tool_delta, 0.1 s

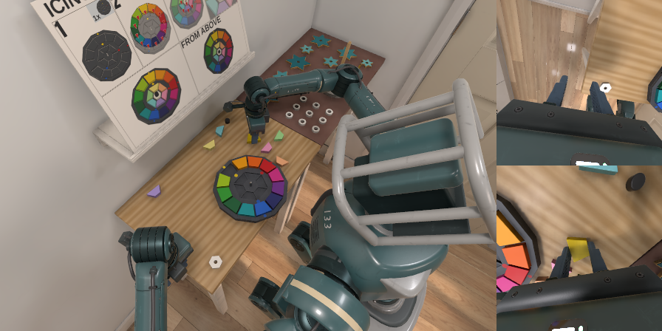R 34 797 637, -1 100 0, -17 0 98, 33. L -159 722 165, 0 100 1, 62 0 79, 43. Base. Camera 819, 2 84 54, 100 -2 0

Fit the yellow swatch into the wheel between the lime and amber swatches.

R502497487500500508496 L500500500
